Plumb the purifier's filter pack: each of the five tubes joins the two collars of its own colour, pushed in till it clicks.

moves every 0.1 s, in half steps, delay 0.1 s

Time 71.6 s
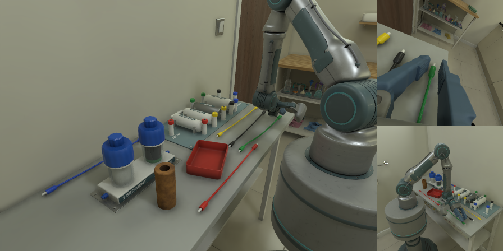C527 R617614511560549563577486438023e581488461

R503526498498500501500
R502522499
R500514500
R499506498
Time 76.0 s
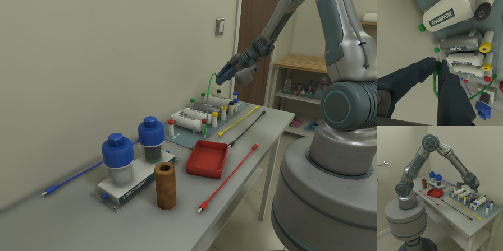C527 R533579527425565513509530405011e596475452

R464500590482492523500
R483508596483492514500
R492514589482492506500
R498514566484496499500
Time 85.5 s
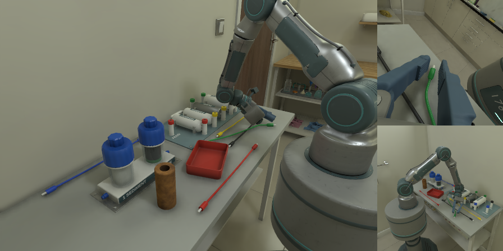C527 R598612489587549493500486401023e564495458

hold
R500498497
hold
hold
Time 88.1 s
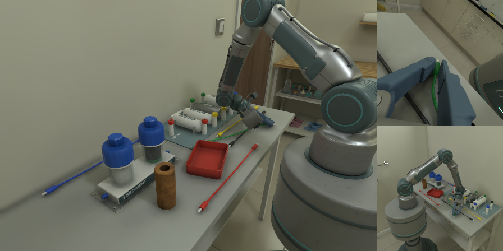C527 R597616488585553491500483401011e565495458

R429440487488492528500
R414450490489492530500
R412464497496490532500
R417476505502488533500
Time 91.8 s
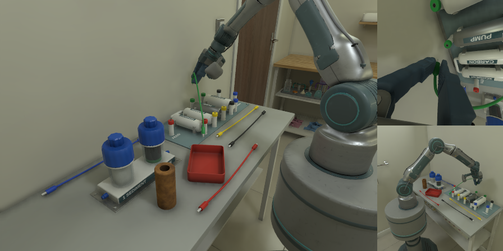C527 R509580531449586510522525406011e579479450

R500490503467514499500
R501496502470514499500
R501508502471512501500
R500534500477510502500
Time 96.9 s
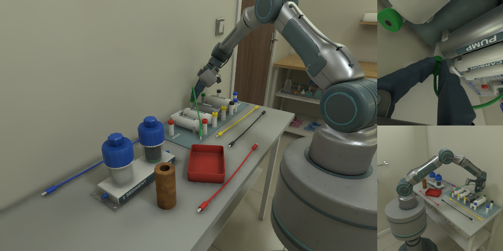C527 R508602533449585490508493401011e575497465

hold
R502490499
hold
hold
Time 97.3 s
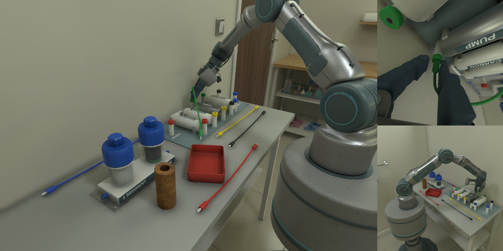C527 R508601532448585490508493401025e575496465

R506498498
R512496499
R523490498499502498500
R535486497499506496500
R540482491500514493523
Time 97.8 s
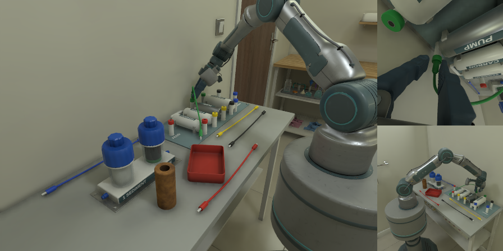C527 R511600533448585490507493401025e577494464

R536482482500520490500
R527482469500528486500
R518486453500532483500
R510488439499536481500
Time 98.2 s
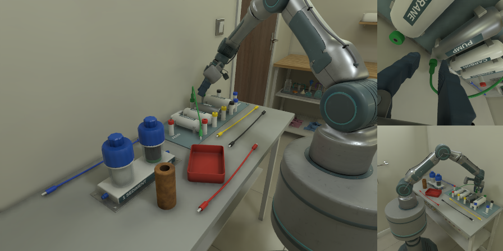C527 R518597529454589498491493401048e579485456

R508490428497536482500
R505490425497536485500
R505492420495536486500
R506492419493536487500
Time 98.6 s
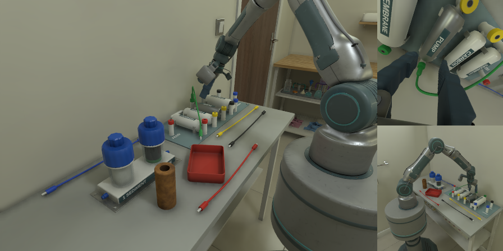C527 R519595515465593507465494407048e578475444

R506492419493538487500
R507492421492538489500
R506494422490538490500
R504496426490536490500
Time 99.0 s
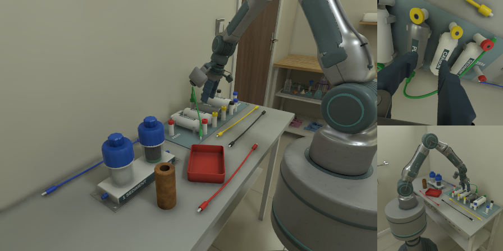C527 R521594498475596511441494419048e577468433

R499498427490536490500
R496500429489536488500
R491504433487538489500
R486506436487538489500
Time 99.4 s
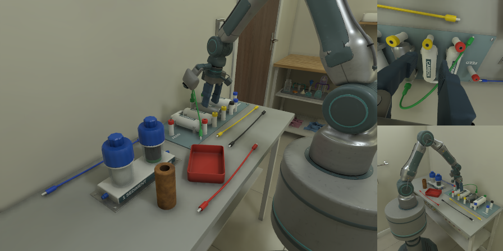C527 R520595484485598510422494437048e575466426

R480508438489536488500
R473512438488536487500
R468514442487536485500
R465518444487534485500
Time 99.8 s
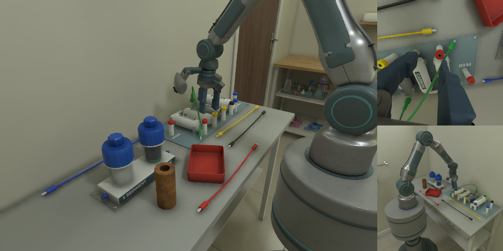C527 R515597472495600504408497460048e568468424

R462520444487534485500
R461522442487534485500
R458522444486532483500
R457524447484530482500
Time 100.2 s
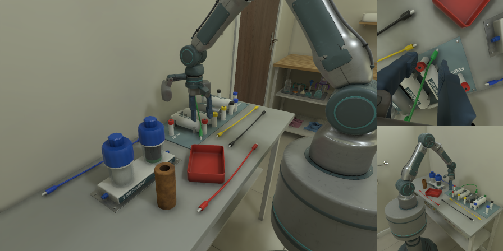C527 R507602460507600495402506483048e558474424

R458524449486530480500
R465524454486530480500
R472522461485530479500
R483520470485528479500
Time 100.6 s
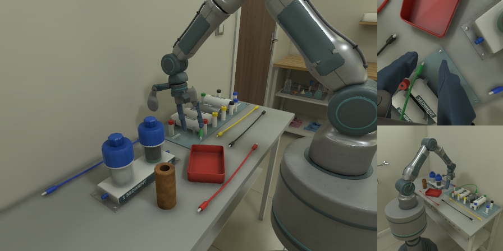C527 R499607451519597483402520503048e547483426

R493518480485526479500
R502514489487520482500
R508508497489514488500
R509502499494508495500
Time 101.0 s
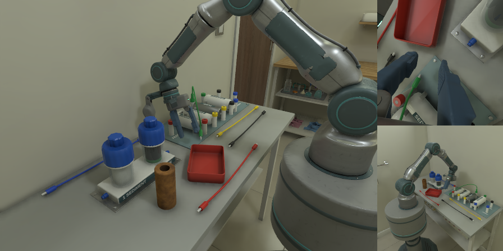C527 R497611447529591470408534516048e541492430

hold
R503498500500502500500
hold
hold
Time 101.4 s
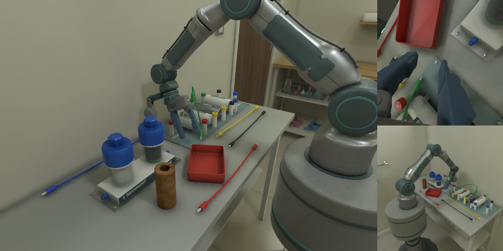C527 R498611447529590467409536519048e541492430

hold
hold
R504498499
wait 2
R503496500
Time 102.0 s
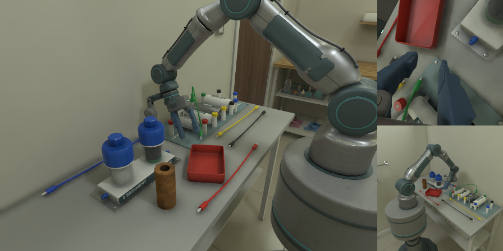C527 R498611447529590467409536519048e541492430

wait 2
R513500508506500501479
R524500517511502502500
R539502531517504503500
R546506541522504504500
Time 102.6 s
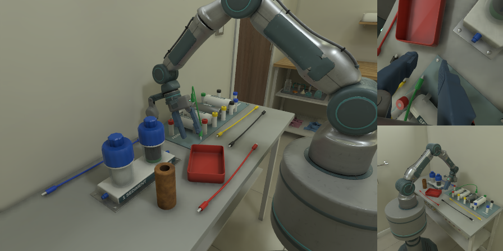C527 R501612450528592471409535521038e544489430

R541508540520502500500
R529506531514502500500
R516502518
hold
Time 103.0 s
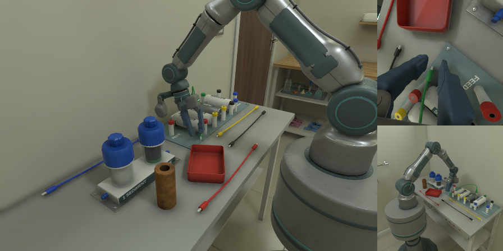C527 R508614457527595482409531527027e547486431

hold
hold
hold
R505500504501498504500
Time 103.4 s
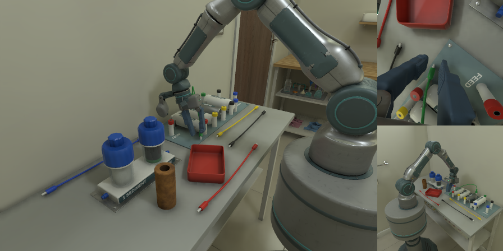C527 R508613457527595482409531527027e547486431

R510502510498496511500
R514502520498492518500
R517504524496492522500
R517508524497494517500
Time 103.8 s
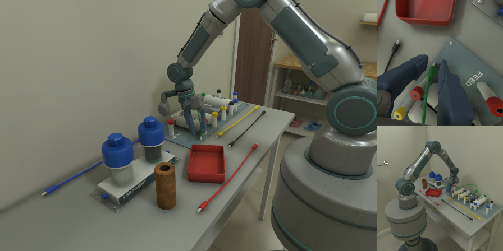C527 R510614460519596482406523523027e551484433

R515510521497496510500
R509510513
R507506507
hold
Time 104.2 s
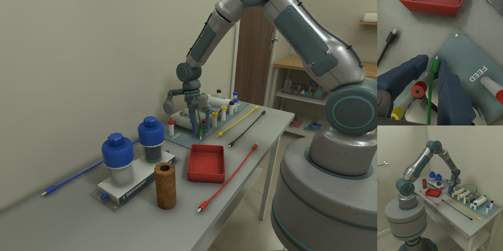C527 R512617464514597480404518520027e552484436

hold
R504496499500500500473
hold
hold
R502498499
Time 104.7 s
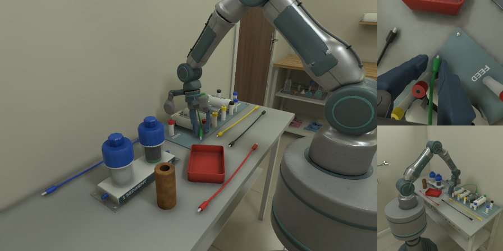C527 R512617464514597480404518520021e553484436

hold
hold
hold
hold
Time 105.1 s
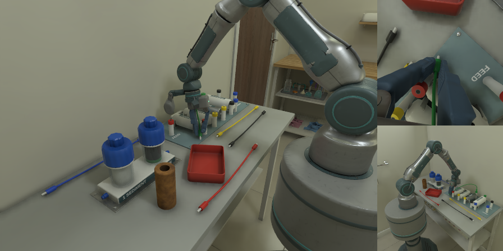C527 R512617464514597480404518520011e553484436

R500486497502496503500
R500470497505490507500
R501452494509482513500
R502444496512476516500
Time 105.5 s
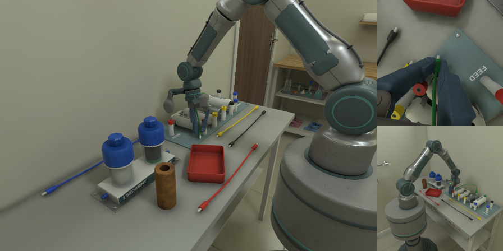C527 R512614464512598483402515516011e556480432

R503442505514470517500
R506448515514468517500
R509458530513466515500
R511462543513466515500
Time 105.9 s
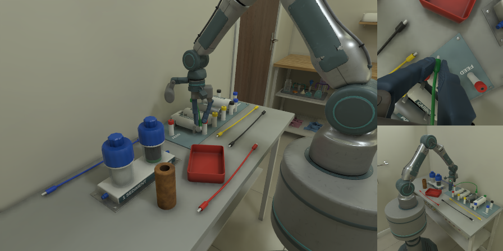C527 R512603465502600494400502496011e564471426

R514468557513464515500
R517470564515464514500
R521472571514464512500
R521474574514464512500
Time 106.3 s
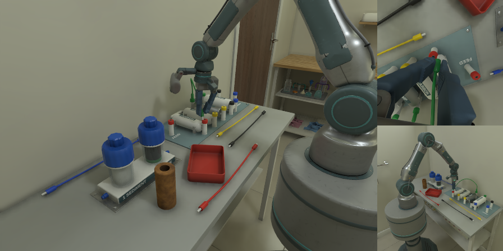C527 R515597477492600503405494471012e571468427

R523476577514464512500
R526478577514464512500
R529480578513462511500
R530482577514462510500
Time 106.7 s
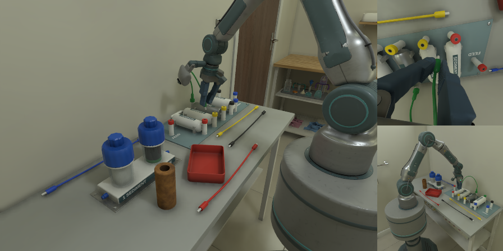C527 R520593493482598509416490447012e576468432

R530482577514462510500
R531484574511462509500
R530484572511462509500
R528486571511462509500
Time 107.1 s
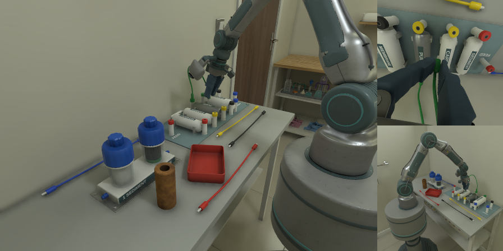C527 R525590508473596510434490425012e581470438

R526484570513462511500
R522486568511462512500
R513486567509462513500
R507486564508462511500
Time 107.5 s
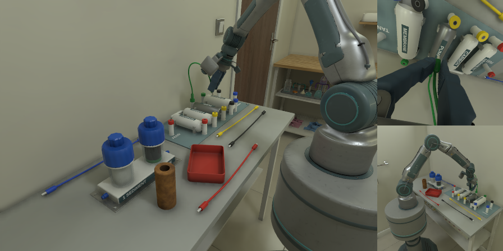C527 R530587523463593509457492410012e585474447

R499486560508462514500
R494486556506462515500
R486488549504464517500
R481490546503464518500
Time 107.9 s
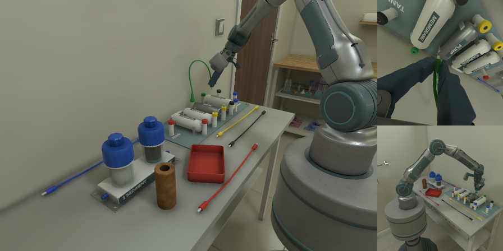C527 R530585535453588501484493402012e587483457

R481494536504466519500
R484496529501468519500
R488496518500476514500
R493498510500486510500
